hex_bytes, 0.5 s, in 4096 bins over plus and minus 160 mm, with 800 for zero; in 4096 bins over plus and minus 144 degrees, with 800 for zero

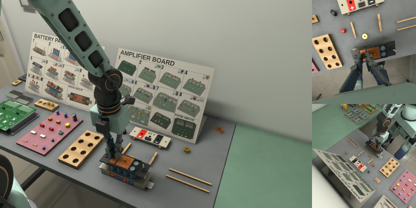R -123 579 515, 0 100 0, 92 0 -40, 12. Base. Camera 675, 1 59 80, 100 -2 0

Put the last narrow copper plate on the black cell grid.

81280E72E800800804E0F800800800
